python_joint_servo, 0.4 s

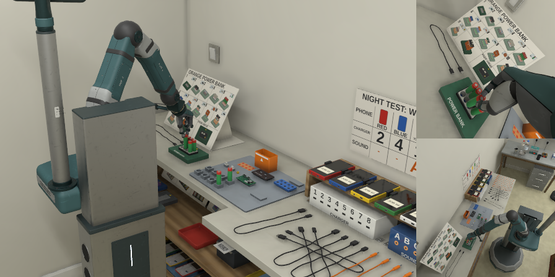R joints 67 25 122 -6 0, 280 -478 109, 2 -4 -100, 39 -92 4, 5, tips 15 32 124, 16 59 125, 7 45 63. Torso joints 665. Base. Camera -1553 620 960, 77 -51 -38, -55 -83 0
arm.servo_j([1.167, 0.441, 2.124, -0.112, -0.001])
arm.gripper.move(0.005)
arm.move_thumb(0.015, 0.032, 0.124)
arm.move_index(0.016, 0.059, 0.125)
arm.move_middle(0.007, 0.045, 0.063)
torso.move(0.665)
base.move(0.000, 0.000, 0.000)

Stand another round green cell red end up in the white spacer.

arm.servo_j([1.171, 0.448, 2.122, -0.119, 0.006])
arm.gripper.move(0.000)
arm.move_thumb(0.017, 0.043, 0.120)
arm.move_index(0.017, 0.048, 0.122)
arm.move_middle(0.007, 0.044, 0.063)
